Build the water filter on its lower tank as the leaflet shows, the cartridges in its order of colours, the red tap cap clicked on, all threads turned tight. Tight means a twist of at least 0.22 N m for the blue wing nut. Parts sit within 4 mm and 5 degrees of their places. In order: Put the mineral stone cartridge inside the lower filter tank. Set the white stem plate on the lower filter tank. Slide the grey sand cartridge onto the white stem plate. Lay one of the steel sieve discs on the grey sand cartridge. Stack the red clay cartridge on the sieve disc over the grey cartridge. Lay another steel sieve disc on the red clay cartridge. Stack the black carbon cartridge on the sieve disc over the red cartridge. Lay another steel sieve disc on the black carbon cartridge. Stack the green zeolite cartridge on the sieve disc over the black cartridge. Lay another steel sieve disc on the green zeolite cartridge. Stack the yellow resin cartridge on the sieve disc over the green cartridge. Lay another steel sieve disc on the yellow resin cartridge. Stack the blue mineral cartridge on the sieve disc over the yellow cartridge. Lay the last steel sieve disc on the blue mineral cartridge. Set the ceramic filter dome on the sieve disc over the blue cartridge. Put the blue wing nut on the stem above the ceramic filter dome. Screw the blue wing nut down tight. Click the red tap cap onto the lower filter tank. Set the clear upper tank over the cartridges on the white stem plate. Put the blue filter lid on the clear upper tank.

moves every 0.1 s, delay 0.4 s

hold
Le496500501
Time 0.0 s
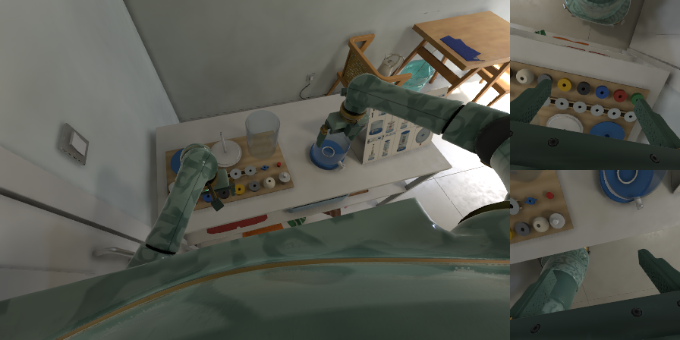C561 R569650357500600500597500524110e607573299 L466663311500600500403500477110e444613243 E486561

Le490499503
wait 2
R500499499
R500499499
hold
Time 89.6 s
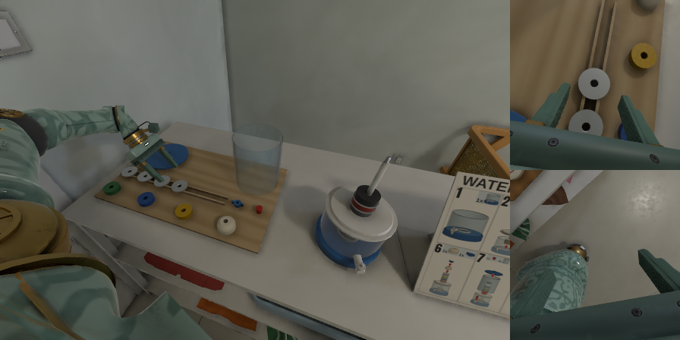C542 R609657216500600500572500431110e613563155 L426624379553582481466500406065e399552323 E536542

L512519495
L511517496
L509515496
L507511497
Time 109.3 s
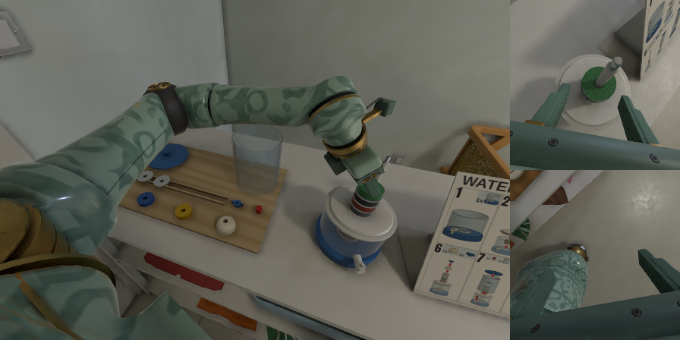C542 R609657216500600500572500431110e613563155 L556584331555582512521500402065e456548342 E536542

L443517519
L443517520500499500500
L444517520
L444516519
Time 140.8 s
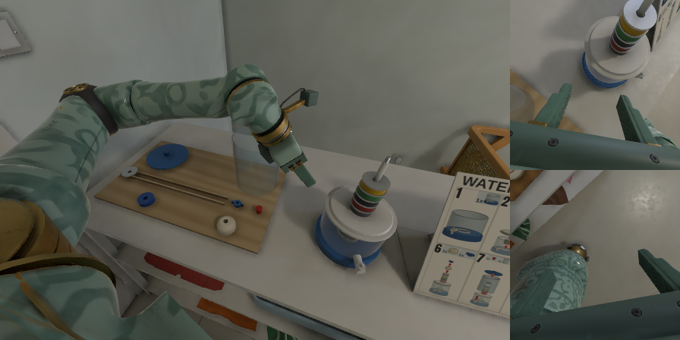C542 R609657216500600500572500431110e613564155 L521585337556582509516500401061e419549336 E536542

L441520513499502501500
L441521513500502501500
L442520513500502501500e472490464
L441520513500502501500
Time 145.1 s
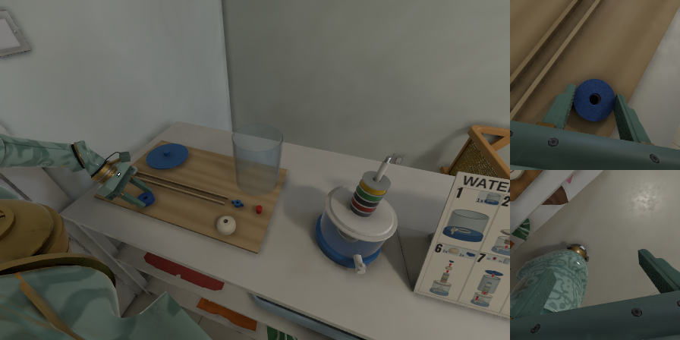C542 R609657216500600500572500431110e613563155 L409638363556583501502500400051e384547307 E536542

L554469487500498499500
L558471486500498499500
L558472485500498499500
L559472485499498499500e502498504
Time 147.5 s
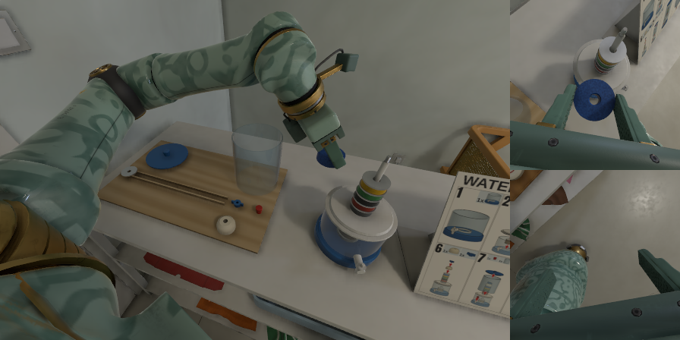C542 R609656216500600500572500431110e613563154 L541566331555583510518499402051e443540342 E536542

hold
hold
L510500502
L520500505501500500500
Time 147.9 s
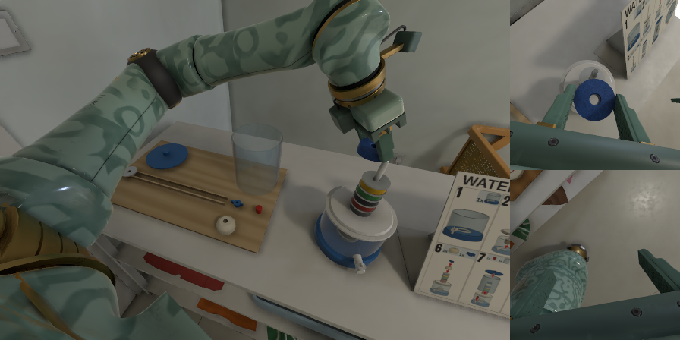C542 R609657216500600500572500431110e613563155 L554560328555583511520500402051e459535341 E536542

L523500505
L520500505
L513503503
L507508501
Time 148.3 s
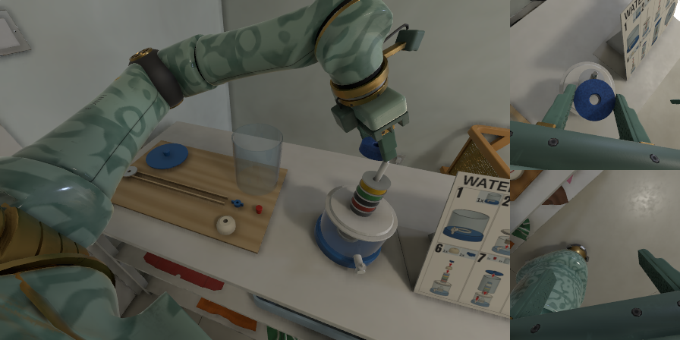C542 R609656216500600500572500431110e613563155 L556559328555583511520499402051e460535341 E536542

L502511501
L500514500
L499516500
L499518500
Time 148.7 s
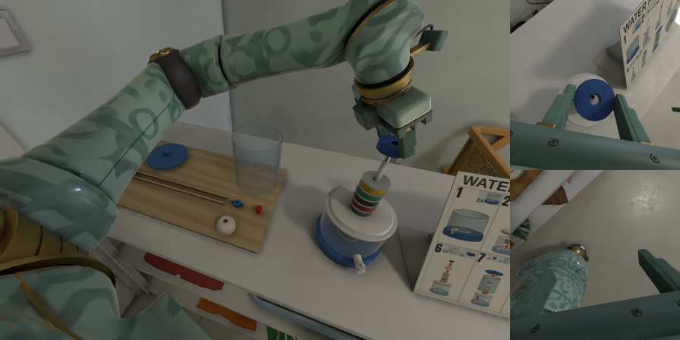C542 R609657216500600500572500431110e613563155 L565560330555583511520500402051e468535340 E536542

L499525500
L500530499
L499528499
L499519500
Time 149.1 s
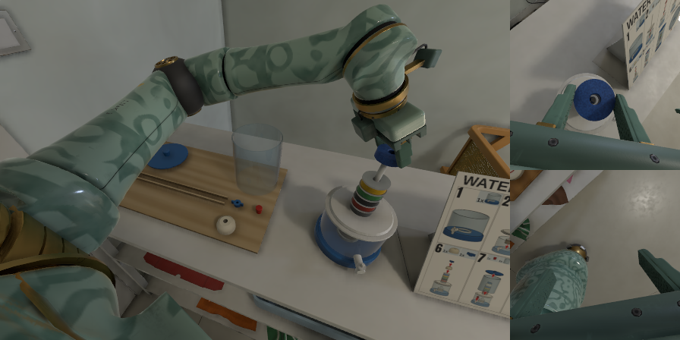C542 R609657216500600500572500431110e613563154 L566566331555583512520500402051e468538340 E536542

L499509500
hold
L500502500
hold
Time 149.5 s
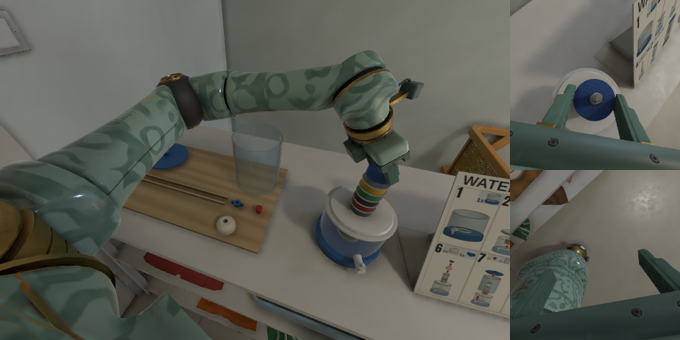C542 R609657216500600500572500431110e613563154 L565579331555583512520500402051e466546341 E536542

L500500500500500500500
hold
hold
hold
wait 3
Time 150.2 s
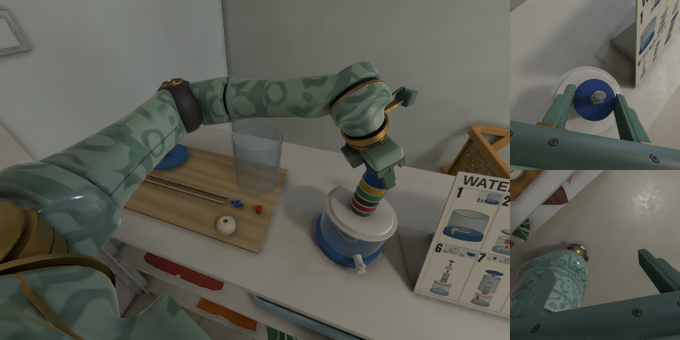C542 R609657216500600500572500431110e613563155 L565580331555583511520500402051e466546341 E536542

hold
L500500500500500500514
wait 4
L492491499
L482480498
L468480503500495500500
L454490512500489500500
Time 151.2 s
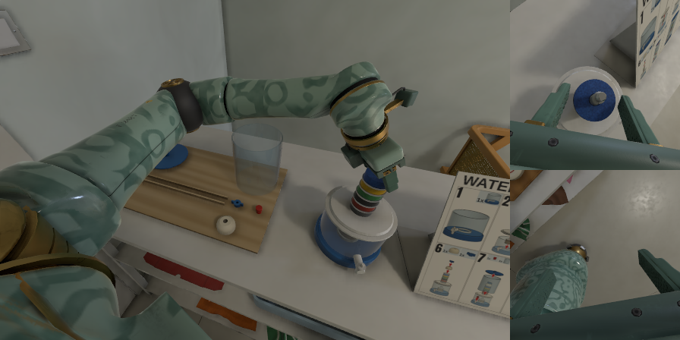C542 R609656216500600500572500431110e613563154 L566580331555583511520500402065e466546341 E536542

L447502522500484500500
L445512527500482500500
L443518528500481500500
L442519528500480500500
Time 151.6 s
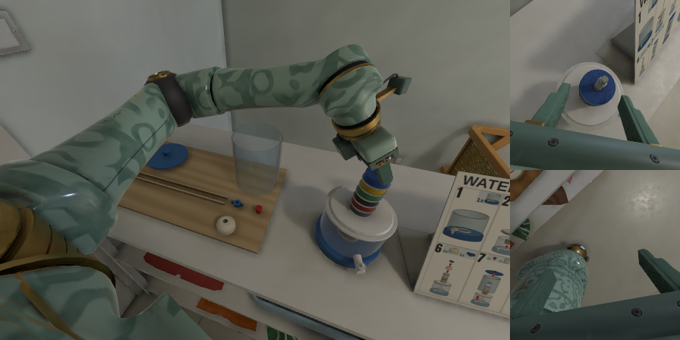C542 R609657216500600500572500431110e613563155 L558574331555583513523500403065e460543342 E536542

L443519528500480501500
L443519529500481501500
L443519529500481500500
L442519528500481500500
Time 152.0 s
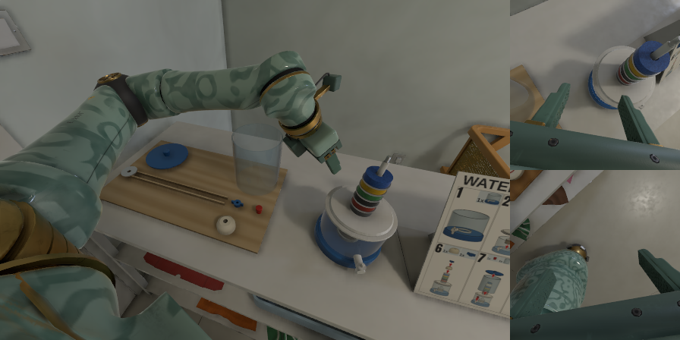C542 R609657216500600500572500431110e613563154 L534578341551582527547500412065e437545341 E536542

L442518527500481501500
L442518527500481501500
L444518527499481500500
L443519527500480500500
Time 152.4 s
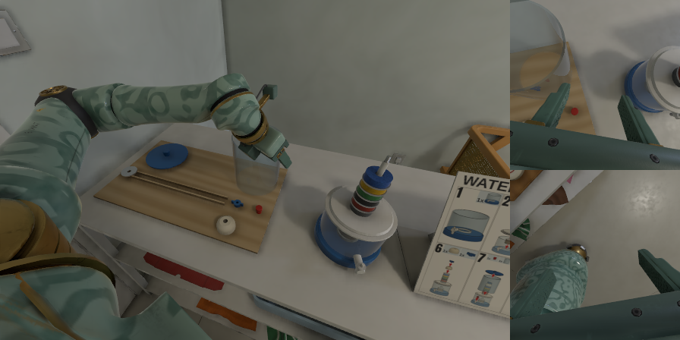C542 R609657216500600500572500431110e613563154 L510586354541582540570500429065e416548334 E536542

L442519526500481501500
L443518525500481501500
L441518524500481500500
L440518522500481500500
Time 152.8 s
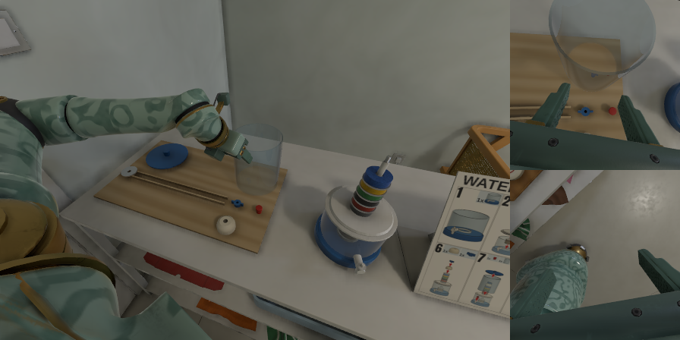C542 R609657216500600500572500431110e613563154 L485594366528582549588500452065e399548323 E536542

L440518519500481500500
L441517518500481500500e489498486
L439517516500480501500e491499488
L439517513500481501500e493499490
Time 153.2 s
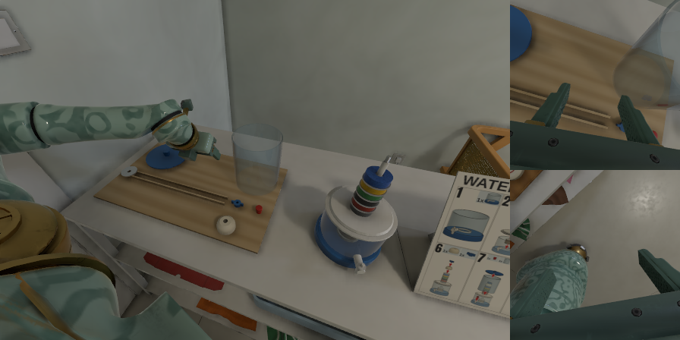C542 R609657216500600500572500431110e613563154 L459603377512582555598500479065e389545314 E536542

L437517511500481500500
L437518509500481500500
L438518507500481501500
L438516506501481501500
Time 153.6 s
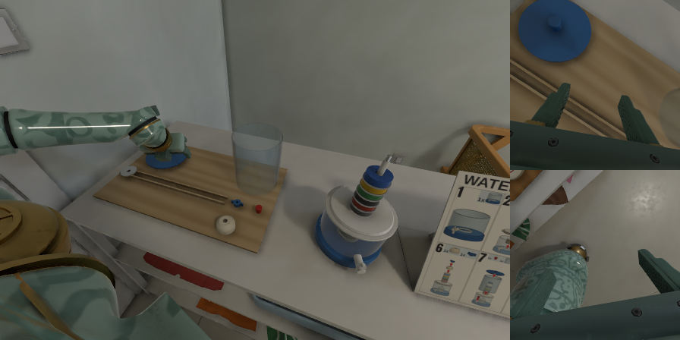C542 R609656216500600500572500431110e613563154 L433610384496583556600500508065e385543307 E536542

L443515504500482500500
L451513504500485500500
L469508503500490500500
L487503501
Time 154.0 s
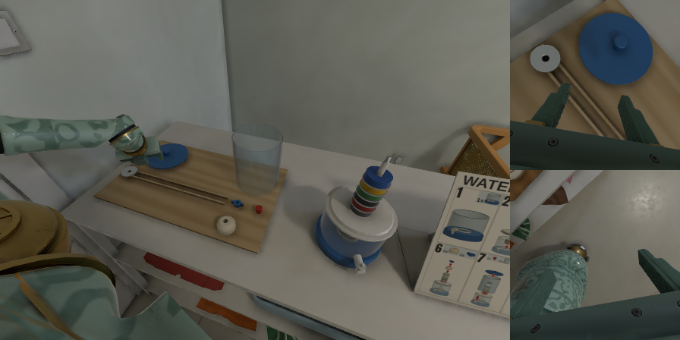C542 R609657216500600500572500431110e613563154 L405618389480583553593500536065e383542304 E536542

hold
hold
L500501500
L498509503
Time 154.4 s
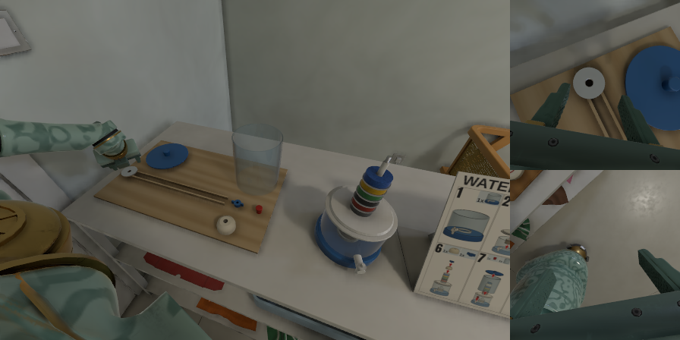C542 R609657216500600500572500431110e613563154 L384624391469583547583499556065e383543305 E536542

L495517506500500501500
L494519508
L493518507
L494516507
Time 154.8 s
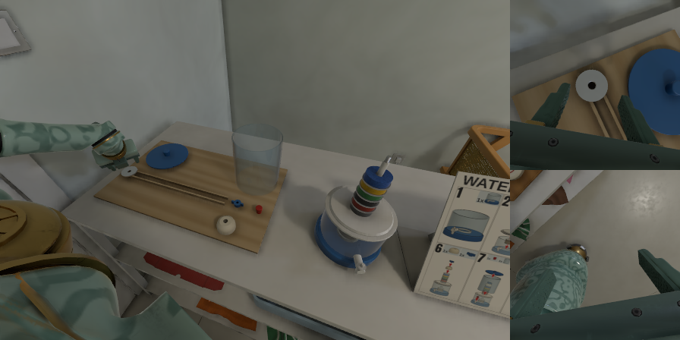C542 R609657216500600500572500431110e613563155 L383625391469583547583500556065e383543305 E536542

L495513507
L498507504
L499502501
hold
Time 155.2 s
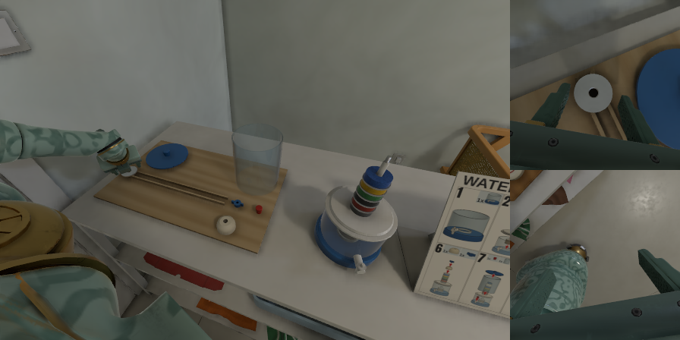C542 R609657216500600500572500431110e613563155 L380634395468582547583500556065e388547311 E536542

hold
L500499500500501500460
L500499500500501500460
L500499499500500500460
L500500499500499500490
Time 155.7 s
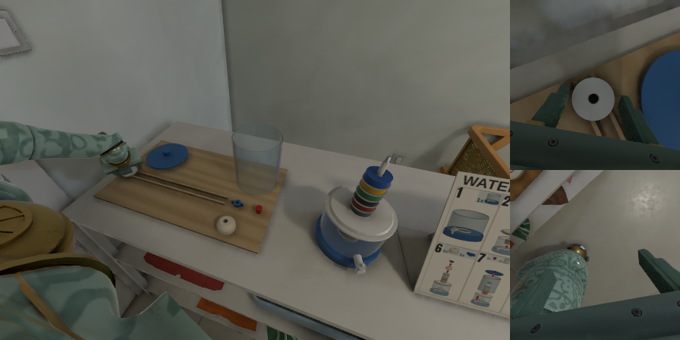C542 R609657216500600500572500431110e613563155 L380636396468582547583500556065e389548313 E536542

L500497500500500500490
L504482499500501500490
L511466497500502500500
L529464493500508500500
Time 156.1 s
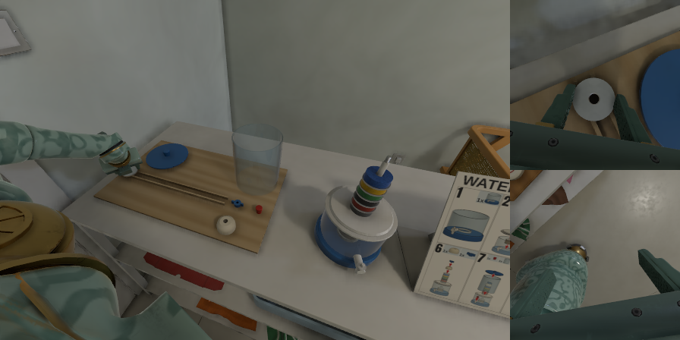C542 R609657216500600500572500431110e613563155 L380636396468582547583500556052e389548313 E536542

L547469490500515500500e489493484
L558473488500519500500e492496487
L562476487500520500500e496497493
L563477487500519499500e499498498
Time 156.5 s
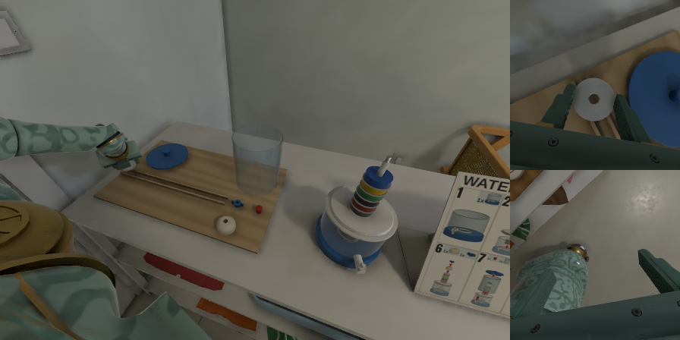C542 R609657216500600500572500431110e613563155 L384626395469582548585500553052e386545309 E536542

L562478487499519499500
L563478486499520500500
L563478485500519500500
L563477485500519499500
